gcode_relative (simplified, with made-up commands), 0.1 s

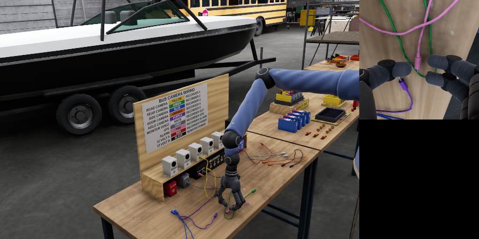R 692 -184 31, 4 15 -99, -87 48 4, 22, tips 0 -23 159, 15 22 160, -15 22 160. Base. Camera 553 1134 1012, 26 -90 -35, -97 -26 -5

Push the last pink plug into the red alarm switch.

G91 G1 X-0.4 Y-1.0 Z-5.8 A0.0 B0.0 C0.0 S22.6
